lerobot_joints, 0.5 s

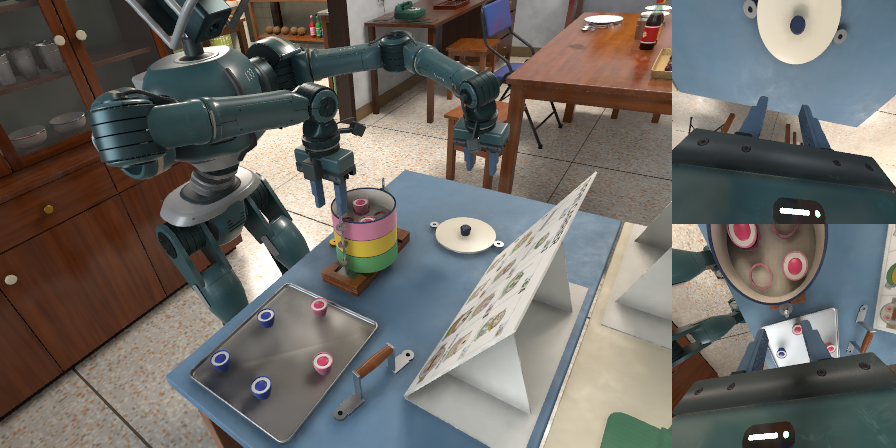R joints 111 23 -104 103 -72 80 -12, 416 -50 214, 1 1 -100, 100 -4 1, 47. L joints 96 35 -102 66 -95 92 -59, 582 312 163, 0 26 -97, -100 -1 0, 44. Torso joints 349. Base. Camera 899 -582 667, -55 61 -57, 79 61 -11
{"right_j1.pos": 111.4, "right_j2.pos": 23.5, "right_j3.pos": -104.5, "right_j4.pos": 103.3, "right_j5.pos": -72.2, "right_j6.pos": 79.8, "right_j7.pos": -12.1, "right_grip.pos": 43, "left_j1.pos": 96.4, "left_j2.pos": 35.1, "left_j3.pos": -102.0, "left_j4.pos": 66.2, "left_j5.pos": -94.6, "left_j6.pos": 92.0, "left_j7.pos": -59.1, "left_grip.pos": 40, "t1.pos": 349.5, "forward.pos": 0.0, "left.pos": 0.0, "turn_left.pos": 0.0}

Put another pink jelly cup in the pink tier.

{"right_j1.pos": 104.1, "right_j2.pos": 35.5, "right_j3.pos": -116.2, "right_j4.pos": 107.0, "right_j5.pos": -83.6, "right_j6.pos": 69.6, "right_j7.pos": 0.6, "right_grip.pos": 43, "left_j1.pos": 96.4, "left_j2.pos": 35.1, "left_j3.pos": -102.0, "left_j4.pos": 66.2, "left_j5.pos": -94.6, "left_j6.pos": 92.0, "left_j7.pos": -59.1, "left_grip.pos": 40, "t1.pos": 349.4, "forward.pos": 0.0, "left.pos": 0.0, "turn_left.pos": 0.0}
